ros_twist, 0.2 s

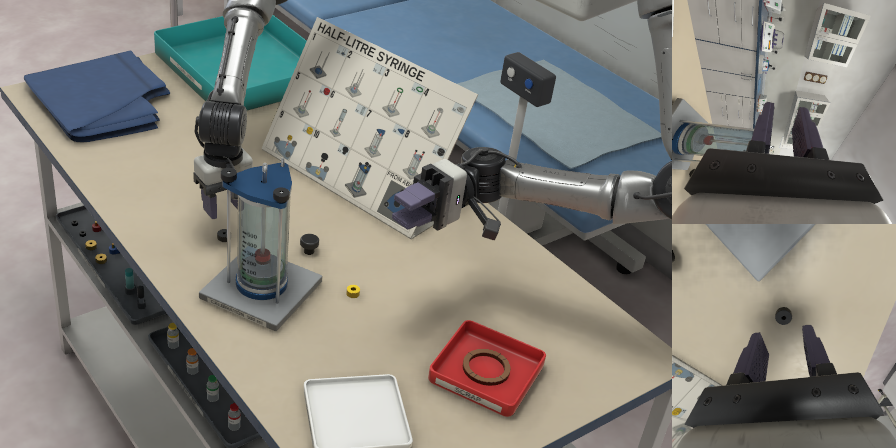R 534 -228 81, 0 0 -100, 99 -15 0, 44. L 455 152 259, 100 -1 0, 0 0 100, 26. Base. Camera 1433 1037 1191, -55 -59 -59, -76 65 6

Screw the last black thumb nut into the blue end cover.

right_twist: {linear: {x: -0.002, y: 0.000, z: -0.063}, angular: {x: 0.00, y: 0.00, z: 0.00}}
right_gripper: {position: 0.044}
left_twist: {linear: {x: 0.000, y: 0.000, z: 0.000}, angular: {x: 0.00, y: 0.00, z: 0.00}}
left_gripper: {position: 0.026}
cmd_vel: {linear: {x: 0.000, y: 0.000}, angular: {z: 0.00}}
